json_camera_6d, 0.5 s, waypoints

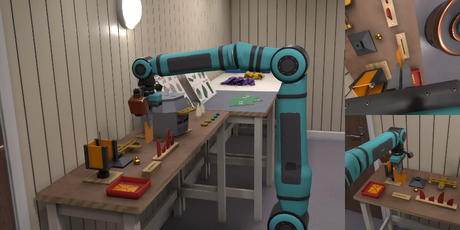R -97 32 1692, 4 97 24, 94 5 -34, 3. Camera 641, -4 -97 -24
{"arm": {"position": [-0.097, 0.032, 1.692], "rotation": [0.340, -0.240, 0.909, 0.939, 0.046, -0.340], "gripper": 0.003}}

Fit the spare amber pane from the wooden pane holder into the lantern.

{"arm": {"position": [-0.201, -0.003, 1.640], "rotation": [0.341, -0.240, 0.909, 0.939, 0.043, -0.340], "gripper": 0.000}}
